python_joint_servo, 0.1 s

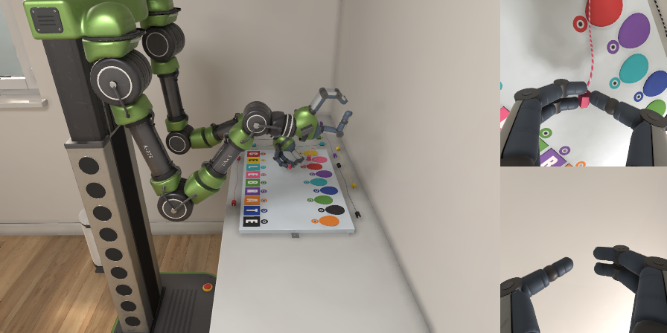R joints 0 8 135 0 -68 0, 640 -221 1306, 90 0 43, -43 0 90, 25, tips 0 -22 130, 12 20 131, -12 20 131. L joints -10 -3 119 13 -67 147, 534 137 926, 27 9 -96, 76 -63 16, 6, tips 0 15 129, 12 -4 131, -12 -12 130. Torso joints 648. Base. Camera 418 -1090 1629, -3 87 -50, 100 2 -3
right.servo_j([-0.001, 0.140, 2.359, -0.003, -1.180, 0.001])
right.gripper.move(0.025)
right.move_thumb(0.000, -0.022, 0.130)
right.move_index(0.012, 0.020, 0.131)
right.move_middle(-0.012, 0.020, 0.131)
left.servo_j([-0.174, -0.054, 2.077, 0.230, -1.162, 2.557])
left.gripper.move(0.006)
left.move_thumb(0.000, 0.015, 0.129)
left.move_index(0.012, -0.004, 0.131)
left.move_middle(-0.012, -0.012, 0.130)
torso.move(0.648)
base.move(0.000, 0.000, 0.000)

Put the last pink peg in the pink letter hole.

right.move_thumb(0.000, -0.021, 0.130)
left.servo_j([-0.168, -0.165, 2.181, 0.281, -1.060, 2.324])
left.gripper.move(0.000)
left.move_thumb(0.000, 0.013, 0.127)
left.move_index(0.012, -0.001, 0.129)
left.move_middle(-0.012, -0.011, 0.129)
